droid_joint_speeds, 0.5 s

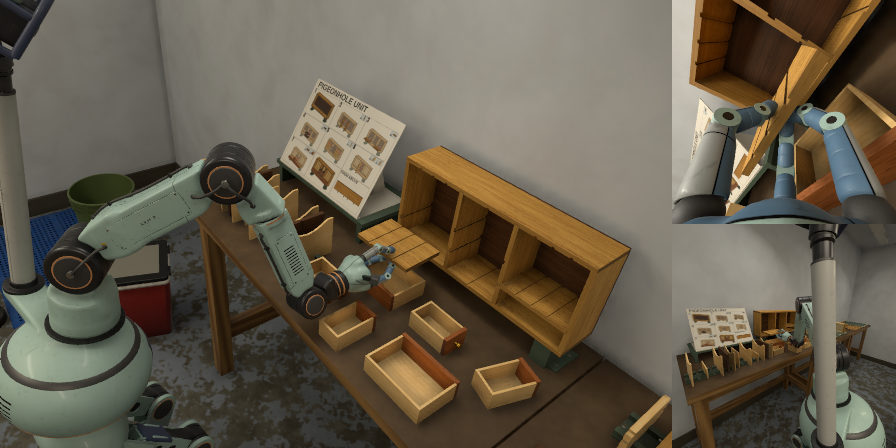R joints 45 45 107 147 80 19, 545 -390 129, 98 -18 8, 8 2 -100, 6, tips 0 -16 147, 5 6 144, -5 7 144. Torso joints 230. Base. Camera -344 -969 943, 62 54 -57, 68 -73 6

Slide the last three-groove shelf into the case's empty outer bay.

[-0.06, -0.02, -0.06, 0.09, -0.12, 0.00, 0.91, 0.000, 0.000, 0.000, 0.000, 0.000, 0.000, 0.000, 0.000, 0.000, 0.000, 0.000, 0.000, 0.000]
